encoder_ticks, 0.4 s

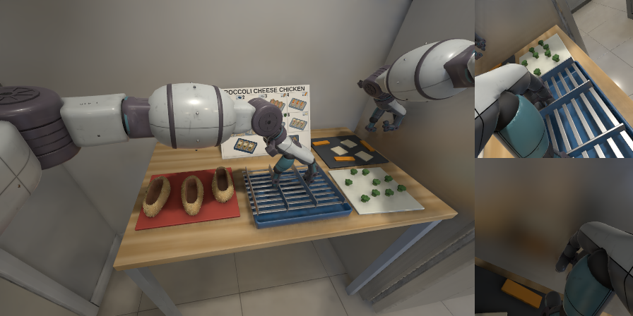R joints -36 137 26 53 95 -71 101, 841 -736 964, 0 -1 -100, -11 -99 1, 21, tips 24 30 133, 25 87 135, 8 54 93. L joints 122 14 -97 96 99 -47 -11, 623 -248 945, -1 2 -100, 0 100 2, 85, tips 22 -5 154, 30 -110 155, 6 -111 155. Torso joints 406. Base. Camera 232 -13 1370, 78 -11 -62, -14 -99 0
1637,3610,2347,2651,3132,1240,3202,21,24,30,133,25,87,135,8,54,93,3437,2209,939,3145,3172,1510,1925,85,22,-5,154,30,-110,155,6,-111,155,406,0,0,2048

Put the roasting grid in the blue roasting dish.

1637,3610,2347,2652,3132,1240,3202,21,24,30,133,25,87,134,9,54,94,3433,2192,935,3141,3153,1519,1943,69,24,-38,151,30,-89,154,6,-100,154,407,0,0,2048
